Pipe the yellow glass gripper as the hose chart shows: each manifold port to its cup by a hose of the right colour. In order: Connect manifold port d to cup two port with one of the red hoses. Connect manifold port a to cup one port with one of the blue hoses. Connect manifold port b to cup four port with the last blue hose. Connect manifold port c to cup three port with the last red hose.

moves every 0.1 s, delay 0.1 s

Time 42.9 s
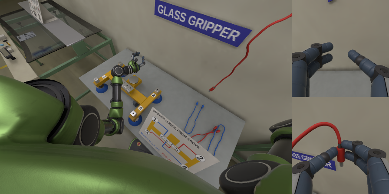C560 R625510317531500595595499469007t500488643i512510646m488513646e638594264 L490625411538495592584544468027t500522645i512479646m488479646e452654286

hold
hold
hold
hold
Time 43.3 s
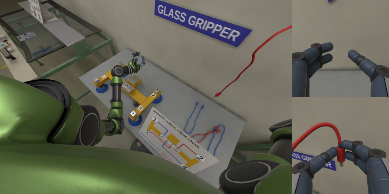C560 R625510317531499595595499469007t500488643i512510646m488513646e638595264 L490625411538495592584544468027t500522645i512479646m488479646e452654286

hold
hold
hold
hold
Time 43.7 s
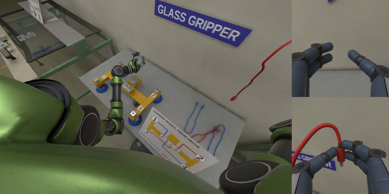C560 R625510317531499595595499469007t500488643i512510646m488513646e638595264 L490625411538495592584544468027t500522645i512479646m488479646e452654286

hold
hold
hold
hold
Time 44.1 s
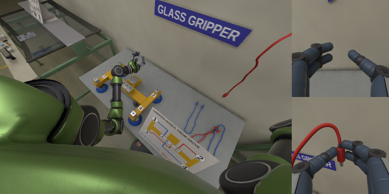C560 R625510317531499595595499469007t500488643i512510646m488513646e638595264 L490625411538495592584544468027t500522645i512479646m488479646e452654286

hold
hold
hold
hold
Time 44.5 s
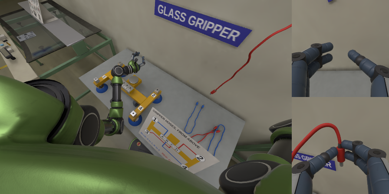C560 R625510317531499595595499469007t500488643i512510646m488513646e638595264 L490625411538495592584544468027t500522645i512479646m488479646e452654286

hold
hold
hold
hold
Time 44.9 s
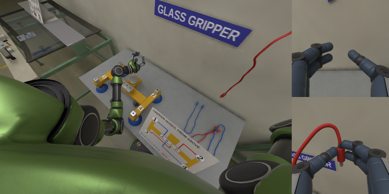C560 R625510317531499595595499469007t500488643i512510646m488513646e638595264 L490625411538495592584544468027t500522645i512479646m488479646e452654286

hold
hold
hold
hold
